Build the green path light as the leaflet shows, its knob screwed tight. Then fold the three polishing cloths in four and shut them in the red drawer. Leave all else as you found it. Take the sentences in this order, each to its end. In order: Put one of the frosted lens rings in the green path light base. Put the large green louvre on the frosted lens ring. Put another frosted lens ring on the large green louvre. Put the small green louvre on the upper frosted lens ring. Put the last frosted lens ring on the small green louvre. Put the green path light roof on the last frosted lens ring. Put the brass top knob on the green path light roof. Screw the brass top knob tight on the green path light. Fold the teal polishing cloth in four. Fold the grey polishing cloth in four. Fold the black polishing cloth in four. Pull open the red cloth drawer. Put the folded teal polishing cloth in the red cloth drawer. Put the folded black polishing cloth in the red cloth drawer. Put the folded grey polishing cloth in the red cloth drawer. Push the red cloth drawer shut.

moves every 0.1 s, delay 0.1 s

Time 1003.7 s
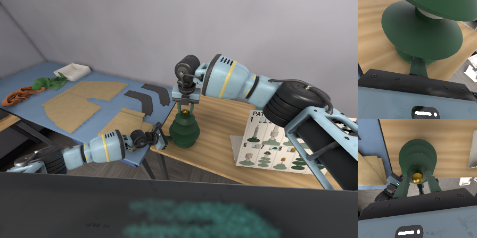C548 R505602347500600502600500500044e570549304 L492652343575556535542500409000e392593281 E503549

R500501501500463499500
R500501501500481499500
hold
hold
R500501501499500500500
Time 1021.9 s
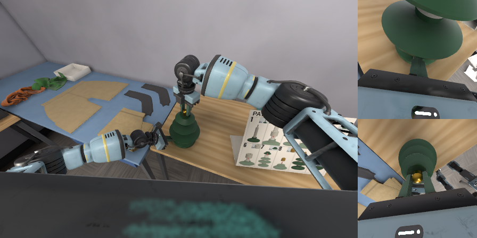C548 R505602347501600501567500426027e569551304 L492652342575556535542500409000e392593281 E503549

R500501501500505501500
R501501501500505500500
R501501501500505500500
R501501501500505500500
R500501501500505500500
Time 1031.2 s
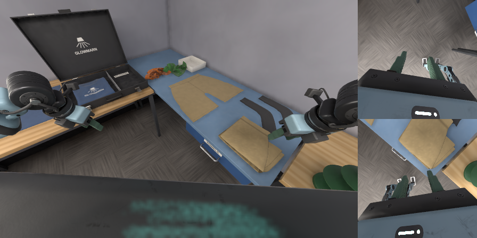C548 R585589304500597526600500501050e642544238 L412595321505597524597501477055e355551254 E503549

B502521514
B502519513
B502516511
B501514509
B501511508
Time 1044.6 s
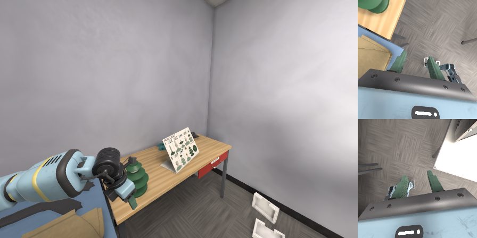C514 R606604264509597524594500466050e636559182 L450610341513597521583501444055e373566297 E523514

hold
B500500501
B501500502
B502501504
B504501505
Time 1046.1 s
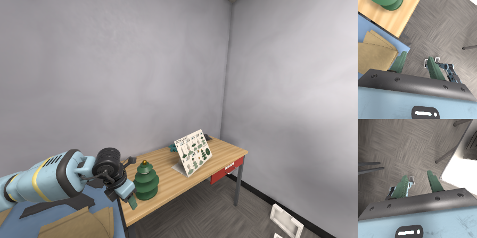C514 R606604264509597524594500466050e636559183 L450610341513597521583501444055e373566298 E523514

B510502515
B510502516
B511502516
B511502516
B510503516
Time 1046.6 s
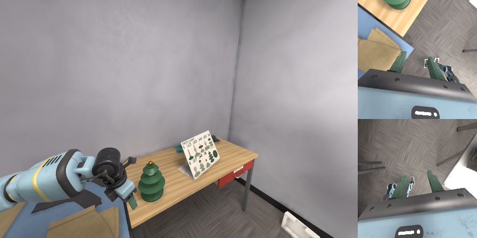C514 R606604264509597524594500466050e636559183 L450610341513597521583501444055e373566298 E523514

B510503516
B510502516
B510502515
B510502514
B509502514
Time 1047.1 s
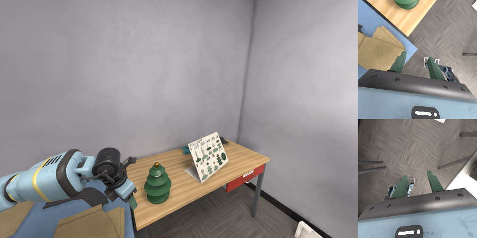C514 R606604264509597524594500466050e636559183 L450610341513597521583501444055e373566298 E523514

B508502513
B508502512
B508501511
B507501511
B506501510
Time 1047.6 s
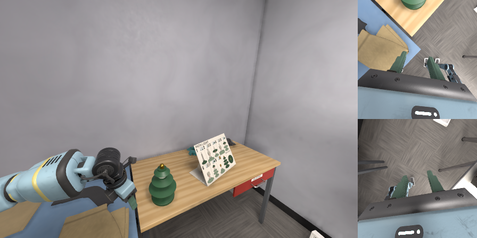C514 R606604264509597524594500466050e636559182 L450610341513597521583501444055e373566298 E523514

B505501508
B504501506
B504501505
B503501504
B502501503
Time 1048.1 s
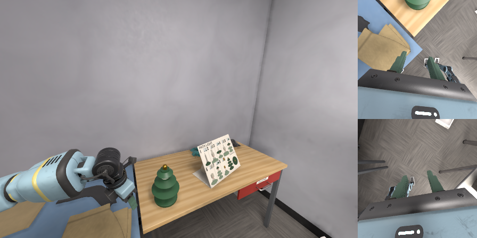C514 R606604264509597524594500466050e636559182 L450610341513597521583501444055e373566298 E523514

hold
hold
hold
hold
hold
hold
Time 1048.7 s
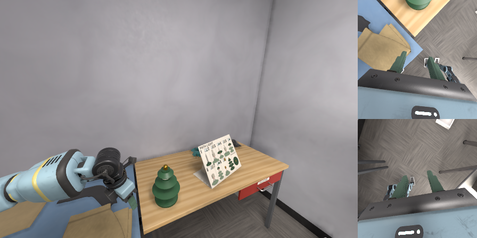C514 R606604264509597524594500466050e636559183 L450610341513597521583501444055e373566298 E523514

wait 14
E497502
E478512
E448529
E415548
E393561
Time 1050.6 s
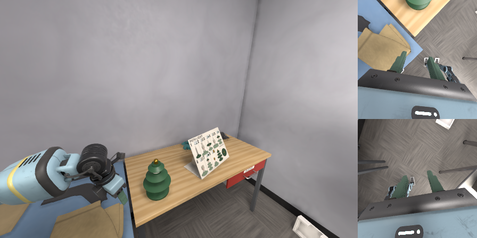C520 R597601283504597525599500484050e641557208 L430607331509597523592501460055e362563275 E513520

E389564
E404555
E436536
hold
hold
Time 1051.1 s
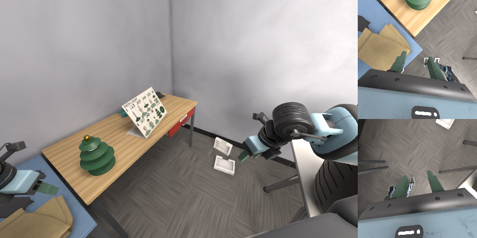C535 R560594322492597525596500529050e633550275 L389600291498597525600501505055e353557210 E487535

hold
hold
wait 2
L500486508502500500500
L500472516503500500500
L499467520504500500500
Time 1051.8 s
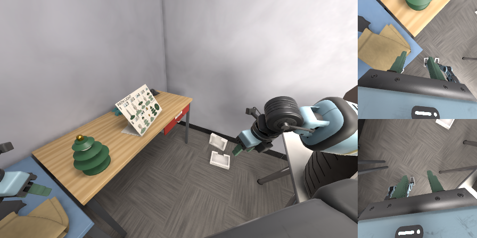C535 R559594323492597524595500531050e633550277 L388596292497596527600501506055e354557212 E486535

L499467520504501500500
L500467519504501500500
L500467519504500500500
L499467519504500500500
L499467520504500500500
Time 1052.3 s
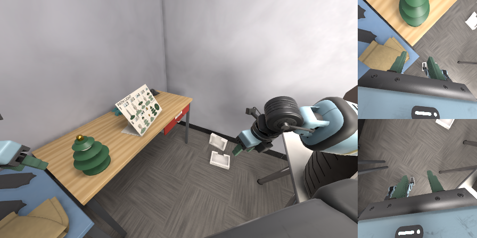C535 R559594323492597524595500531050e633550277 L388578303498594533600500506055e355556223 E486535

L500467520504500500500
L500470518504501500500
L500481510
hold
L499500500
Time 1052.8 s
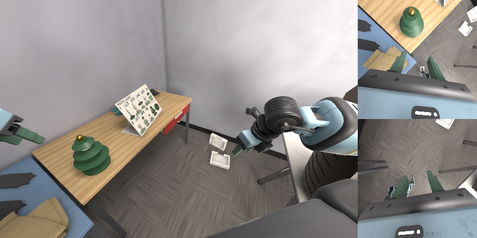C535 R559594323492597524595500531050e633550277 L388564311499592539600500505055e357553232 E486535

hold
hold
B501500501
B502500501
hold
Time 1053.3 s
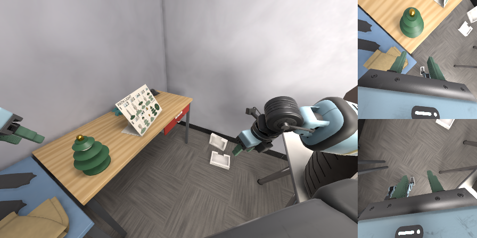C535 R559594323492597524595500531050e633550277 L388564311498592539600500505055e357553232 E486535

hold
hold
hold
hold
hold
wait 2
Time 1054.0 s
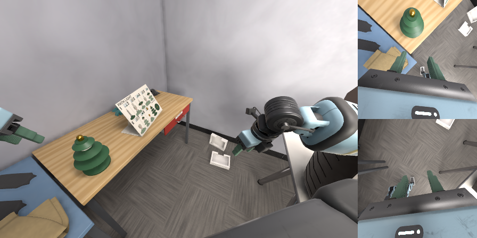C535 R559594323492597524595500531050e633550277 L388564311498592539600500505055e357553232 E486535

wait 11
B501501500
B503503501
B504504502
B504504502
hold
hold
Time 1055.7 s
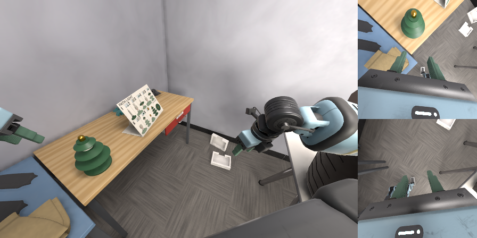C535 R559594323492597524595500531050e633550277 L388564311499592539600500505055e358553232 E486535

hold
hold
hold
hold
hold
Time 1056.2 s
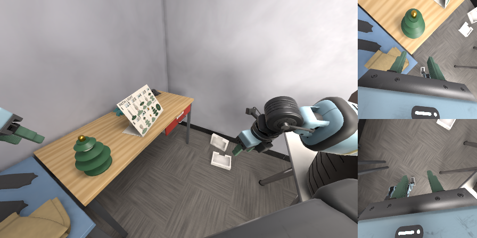C535 R559594323492597524595500531050e633550277 L388564311498592539600500505055e357553232 E486535

hold
hold
hold
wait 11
E494500
E473500
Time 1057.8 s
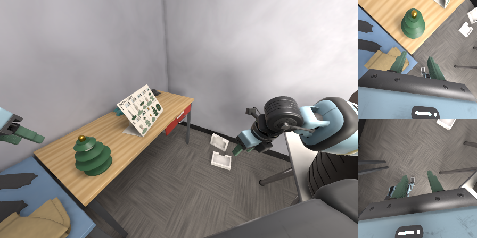C535 R558594323492597524595500531050e633550277 L388564311498592539600500505055e357553232 E486535

E441500
E407500
E380500
E366500
E367500
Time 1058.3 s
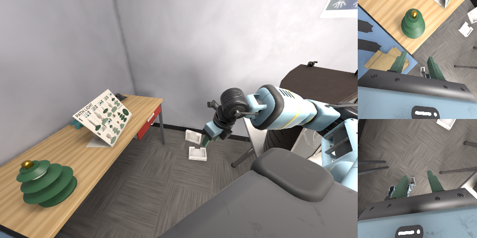C535 R514594340483597519575500566050e600550327 L363564259483592535590500545055e366553175 E462535

E383500
E412500
E448500
hold
hold
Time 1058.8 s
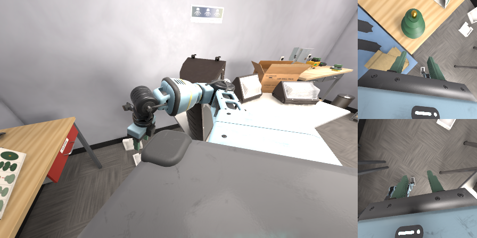C535 R455594333476597508532500595050e536550365 L363564188468592522555500583055e409553116 E432535

hold
hold
hold
hold
R489500485500497502500
R479500470501495503503
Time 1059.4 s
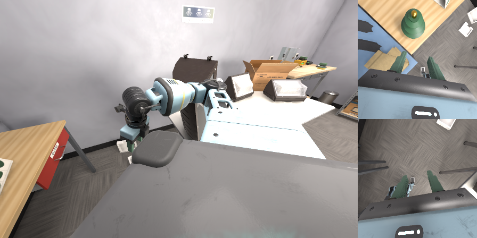C535 R451594330474596507529501596050e531550366 L364564186468592521554500584055e410553115 E431535

R474500463501494503500
R498500501500500500500
hold
hold
hold
hold
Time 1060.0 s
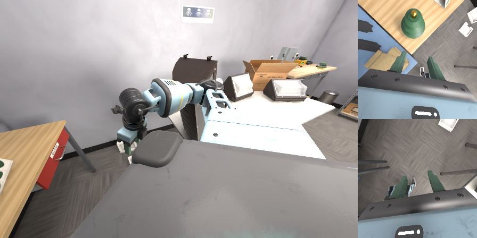C535 R451594329474596507528501596053e530550366 L364564186467592521554500584055e410553115 E431535

B498501500
B492507500
B483515500
B475523499
B468528499
B465530500
